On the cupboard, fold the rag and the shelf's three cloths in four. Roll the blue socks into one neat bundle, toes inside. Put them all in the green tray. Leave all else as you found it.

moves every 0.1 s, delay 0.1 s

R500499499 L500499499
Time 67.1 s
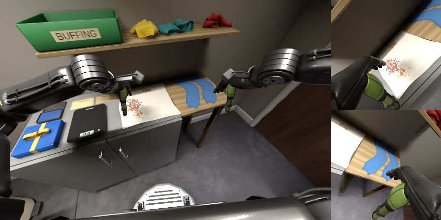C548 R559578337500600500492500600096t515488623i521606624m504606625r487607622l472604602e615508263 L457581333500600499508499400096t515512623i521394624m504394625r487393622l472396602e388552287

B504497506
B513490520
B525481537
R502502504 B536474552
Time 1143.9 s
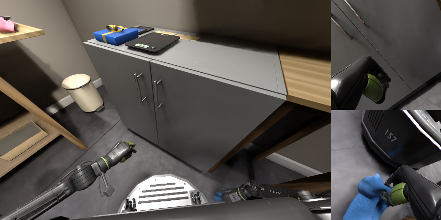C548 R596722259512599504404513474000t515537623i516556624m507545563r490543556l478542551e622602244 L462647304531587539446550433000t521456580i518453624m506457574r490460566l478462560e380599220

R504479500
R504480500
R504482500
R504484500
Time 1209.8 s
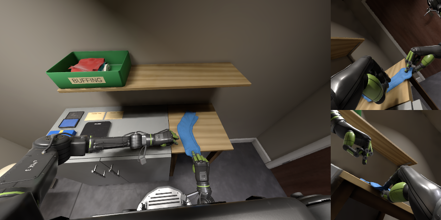C548 R542659310493536593502407536000t515538626i516553626m506544565r491541558l479540553e598618229 L516646319568572512429569488000t521456580i518454624m506457574r490460566l478462560e406592288

R500493500493499499500r499501499l500501499
R500492500492499499500
R500492500491499499500r500502499
R499493499491500500500
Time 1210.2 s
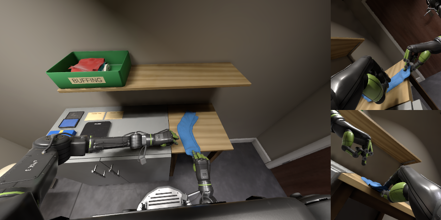C548 R542657310493546588501411546000t515538626i516553626m506545563r490542557l478542551e602615227 L516646319568572512429569488000t521456580i518454624m506457574r490460566l478462560e406592288

R500494500491500500500
R500494501491500499500
R500495501490499499500
R499495502489499499500
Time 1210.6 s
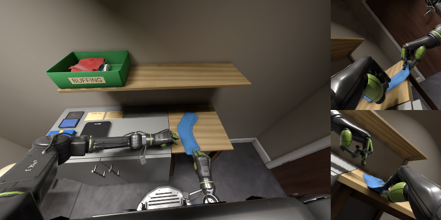C548 R542655310493559581501419559000t515538626i516553626m506545563r490543556l478542551e606612226 L516646319568572512429569488000t521456580i518454624m506457574r490460566l478462560e406592288

R499494502489500499500
R500494503488500500500
R500495503487500500500
R499495504487499499500
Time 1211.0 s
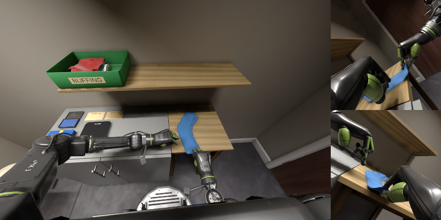C548 R542653311493572569500431572000t515538626i516553626m506545563r490543556l478542551e609609226 L516646319568572512429569488000t521456580i518454624m506457574r490460566l478462560e406592288

R499494504487499499500
R500495504486500500500
R500495505486500500500
R499496505486499499500
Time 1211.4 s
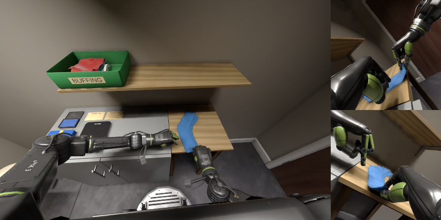C548 R542652313493585552499447585000t515538626i516553626m506545563r490543556l478542551e611608230 L516646319568572512429569488000t521456580i518454624m506457574r490460566l478462560e406592288

R499496504486499499500
R500497504486499499500
R500497505485500499500 L500499499
R499497504485500500500
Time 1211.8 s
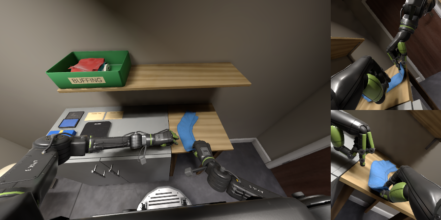C548 R542651314494594533497467594000t515538626i516553626m506545563r490543556l478542551e613607238 L516647319568572512429569488000t521456580i518454624m506457574r490460566l478462560e406592288

R499498504486499500500
R500499504487499499500
R500499504486499499500e499498524
R499499504485499499500e498499525
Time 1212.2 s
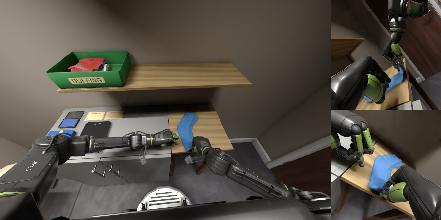C548 R542651316494599512496488599000t515538626i516553626m506545563r490543556l478542551e613607247 L516647319568572512429569488000t521456580i518454624m506457574r490460566l478462560e406592288

R499500504485499499500e495500524
R499500504484499499500
R500500505483499499500
R499500505483499500500
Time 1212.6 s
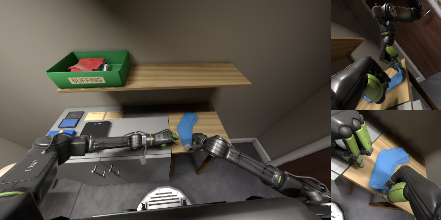C548 R541651317495600491495508600000t515538626i516553626m506545563r490543556l478542551e611607258 L516646319568572512429569488000t521456580i518454624m506457574r490460566l478462560e406592288

R499501505483499499500
R499501505483498499500
R499501505483498499500
R500501505484499499500
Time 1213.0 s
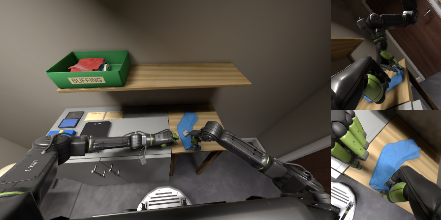C548 R541652318497593462493537592000t515538626i516553626m506545563r490543556l478542551e606607268 L516646319568572512429569488000t521456580i518454624m506457574r490460566l478462560e406592288

R499501505484499499500
R499501504485499499500
R499502504486499499500
R500502503487499500500
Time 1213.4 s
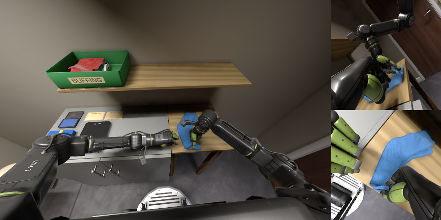C548 R541652320498582443492557582000t515538626i516553626m506545563r490543556l478542551e600608276 L516646319568572512429569488000t521456580i518454624m506457574r490460566l478462560e406592287

R500501502488498500500
R500501502490498499500
R499501502492499499500e491496513
R499500501493500499500
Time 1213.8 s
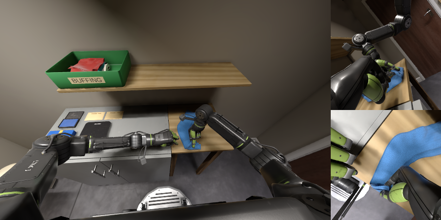C548 R541653320500568427490573568000t515538626i516553626m506545563r490543556l478542551e594608282 L516646319568572512429569488000t521456580i518454624m506457574r490460566l478462560e406592287

R500500501495500500500e498494509
Re501494507
R500499499499500500500 L500499499
hold
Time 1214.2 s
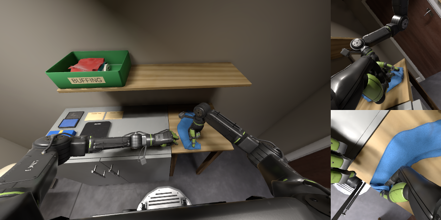C548 R541653321501562421490578561000t515538626i516553626m506545563r490543556l478542551e593605286 L516646319568572512429569488000t521456580i518454624m506457574r490460566l478462560e406592287

hold
hold
R500499499503500500500
R500498500507500501500t501512496i501491497m500500503r500499502l500499501
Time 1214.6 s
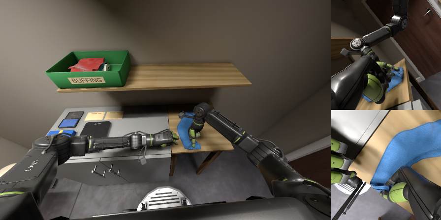C548 R541653321501562421490578561000t515538626i516553626m506545563r490543556l478542551e593605286 L516646319568572512429569488000t521456580i518454624m506457574r490460566l478462560e406592287

R500497500511501501500t501503498i500500499m500500506r500498506l501499503
R500497499513501501500t501499499i500504500m500499510r500499506l501498507
R500498499515501502500t500494499i499508499r500499504l500499504
R500498500516501502500t500495499i499506499m500499504r500500502
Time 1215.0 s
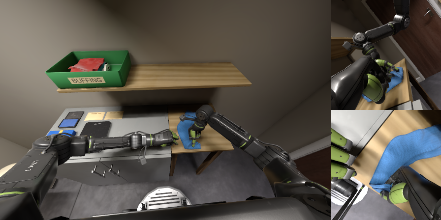C548 R541653322499575433490566574000t515537625i516556626m506544571r490541562l479540556e597605282 L516646319568572512429569488000t521456580i518454624m506457574r490460566l478462560e406592287

R499498499515501501500t500494500i499507500m500500502r500500502l500500502
R499498499515501501500t500495500i499506500r500500502
R500498500515501501500t500496500r500500502
R500499500515501501500t500495500i500504500l501500501
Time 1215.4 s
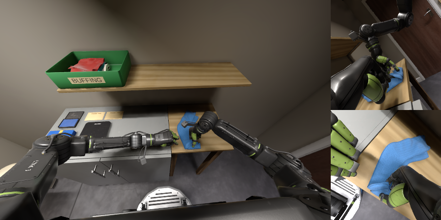C548 R541653323497588453490547588008t515530624i515564625m506544575r490541564l478540558e603605275 L516646319568572512429569488000t521456580i518454624m506457574r490460566l478462560e406592287

R499499500515501502500r500499501
R499499500515501502500t500497500i500503500r500499501
R499498499517501502500
R500498498518500502500t501497500i500503500
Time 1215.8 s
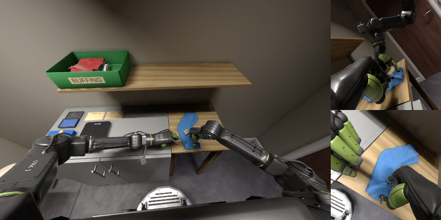C548 R541653324494597475490524596014t515526624i515567625m506544575r490540566l479540559e608605268 L516646319568572512429569488000t521456580i518454624m506457574r490460566l478462560e406592288

R499499498518500502500
R499499498518500502500t500497500i500503500
R499499498514500502500
R500499498510500501500e504499490
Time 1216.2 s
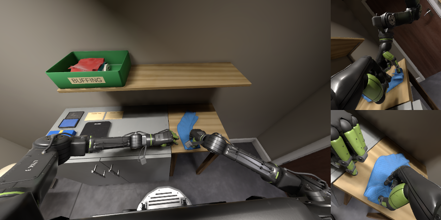C548 R541653325491600501490498599019t515523624i515571625m506544575r490540566l479540559e612605258 L516646319568572512429569488000t521456580i518454624m506457574r490460566l478462560e406592288

hold
hold
hold
hold
hold
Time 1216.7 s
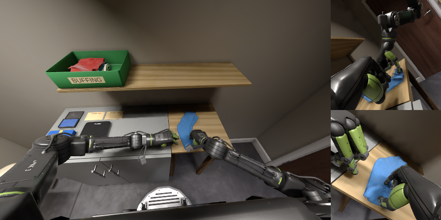C548 R541653325491599508490491599020t515522624i515571625m506544575r490540566l479540559e613605256 L516646319568572512429569488000t521456580i518454624m506457574r490460566l478462560e406592288

R499500499
R499501499
hold
R500500499
R500500499
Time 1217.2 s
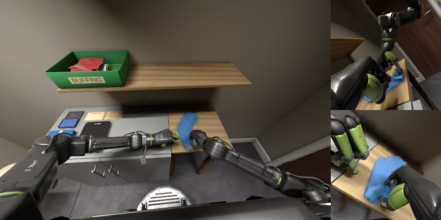C548 R541653325491599508490491599020t515522624i515571625m506544575r490540566l479540559e613605256 L516646319568572512429569488000t521456580i518454624m506457574r490460566l478462560e406592288

R499500499
R499500499
R499501499
hold
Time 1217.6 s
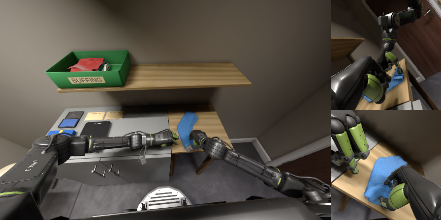C548 R541654325491599508490491599020t515522624i515571625m506544575r490540566l479540559e613605255 L516646319568572512429569488000t521456580i518454624m506457574r490460566l478462560e406592288

R500501499
Rt500500501
hold
R499499499
hold
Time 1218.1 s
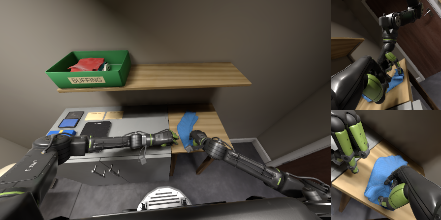C548 R541654325491599508490492599019t515523625i515571625m506544575r490540566l479540559e613605255 L516646319568572512429569488000t521456580i518454624m506457574r490460566l478462560e406592288

hold
Rt500499500
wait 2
R500499499503500500500
R500498498506501501500t500499499
R500498497509501501500
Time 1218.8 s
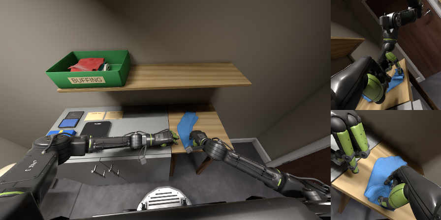C548 R541654325490599510490489599020t515522625i515571625m506544575r490540566l479540559e613605255 L516646319568572512429569488000t521456580i518454624m506457574r490460566l478462560e406592288

R500498496512501502500
R500497496515502502500
R500497496517502502500
R500497495518502502500
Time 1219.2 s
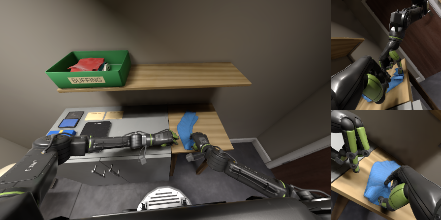C548 R541653325488595529493470595020t515522624i515571625m506544575r490540566l479540559e613607247 L516646319568572512429569488000t521456580i518454624m506457574r490460566l478462560e406592288

R500498495518502502500t500500501e493507471
R500499496516502502500
R500499496514501502500
R500500496513501501500t500504499i500495499m500500499
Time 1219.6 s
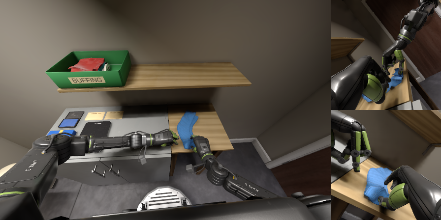C548 R541652324487585551496448585020t515523624i515571625m506544575r490540566l479540559e610610235 L516646319568572512429569488000t521456580i518454624m506457574r490460566l478462560e406592288

R500501496512501501500t500502500i500497500
R500501496511501501500t500503500i500498500
R500501495510501500500t500507499i500495499m500500498r500500498l500500498
R500501496509501500500t501510498i501490498m500500497r500500497
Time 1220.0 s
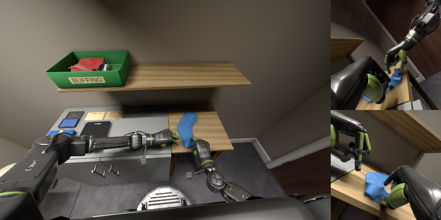C548 R541652323486575565498434575013t515527624i516568625m506543574r490540566l479540559e606612227 L516646319568572512429569488000t521456580i518454624m506457574r490460566l478462560e406592288

R500501496509501501500t501509498i501491498m500500497r500500497l500500497
R499500496507500501500t501506499i501493499m500500497r500500497
R499500497504500500500t500504499m500500497r500500497l501501498
R500500498501500500500t499504499i500497499m500500497r500500497l501501498
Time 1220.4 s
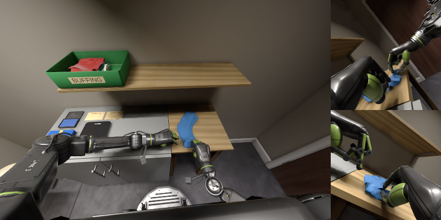C548 R541652322486567573499426568000t516537622i517559623m506543570r490540562l479540556e603613223 L516646319568572512429569488000t521456580i518454624m506457574r490460566l478462560e406592288

R500500498498500500500i500497499m500500497r500500497l500501498
R500500498497500500500t500503500m500500497l500500498
R499500498496500500500i500498500m500500497r500501497l500500498
R499500499497500499500t500502500i500498500l500501498
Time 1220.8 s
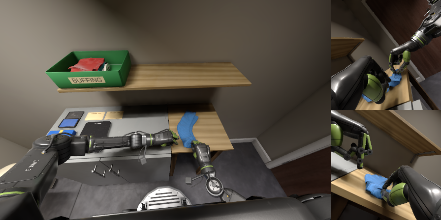C548 R541653321486569571499428569000t516541621i517555622m506544565r490540559l479541553e604613223 L516646319568572512429569488000t521456580i518454624m506457574r490460566l478462560e406592288

R500500499498500499500t500502500i500497500m500501498
Rt500503499r499501499l500501499
Ri500497499m500501499
Rt500502500i500498500r500502499
Rt500500501i500499500
R500499499499500500500t500499501i500501501m500500501r500501500
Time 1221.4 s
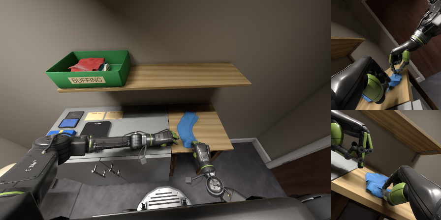C548 R541653321487571569498430571000t516542622i517554623m507545563r490542556l478542551e604613223 L516646319568572512429569488000t521456580i518454624m506457574r490460566l478462560e406592288

R499499499498500500500m500500502r500500502l501499501
R499498500497500500500t500498501i500502501m500499503r500499503l501499502
R500498501495500500500m500499504r500499503l501499503
R500498501493499500500t500498501m500499504r500499503l500499503
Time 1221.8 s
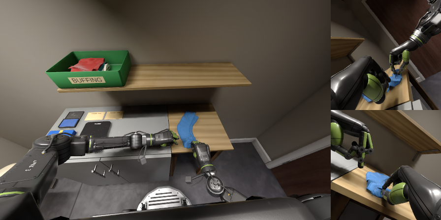C548 R541654321487573567499432573000t516540623i517556624m507544565r490542558l479541552e604613223 L516646319568572512429569488000t521456580i518454624m506457574r490460566l478462560e406592288

R500498501491499500500m500500504r500499503l500499503
R500497502488500499500i499501500m500500503r500499503
R500497502486500499500m500500503r500499503l500499502
R499498502485500499500t500499500
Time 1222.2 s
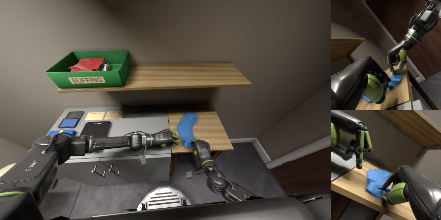C548 R541653322487582556498443582000t515539624i516557625m507544570r490541562l479540556e607611227 L516646319568572512429569488000t521456580i518454624m506457574r490460566l478462560e406592288

R499499502484499499500l500500502
R499499502483499500500m500500501r500500501
R500498503482500500500
R500499503482500499500i500501500
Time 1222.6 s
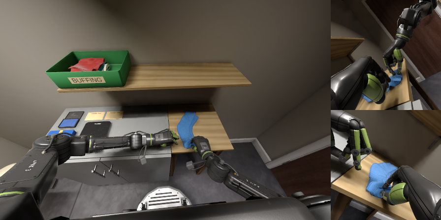C548 R541654322487593535497465594000t515538624i516557625m507543572r490540564l478539558e611609238 L516646319568572512429569488000t521456580i518454624m506457574r490460566l478462560e406592288

R499499502482499499500m500500501
R500499502482499499500r500500501
R500499502483499499500t500499500
R499499502484500500500
